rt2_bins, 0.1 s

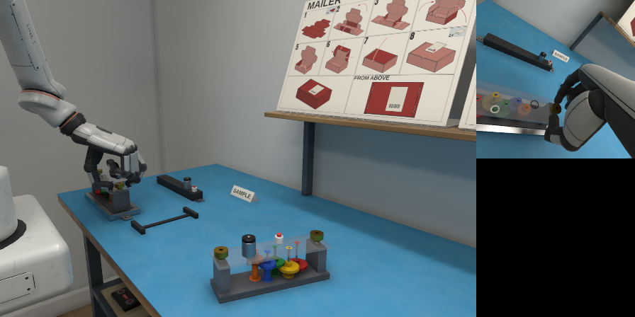R 393 276 74, 6 -2 -100, 94 -35 7, 14, tips 23 41 154, 26 90 157, 9 62 99, -14 58 89, -31 58 80. Base. Camera 93 -605 361, 61 76 -23, 78 -62 -1

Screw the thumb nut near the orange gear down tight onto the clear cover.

0 128 128 128 128 128 128 240 124 131 128 132 125 128 128 128 128 128 128 128 128 128 128 128 128 128
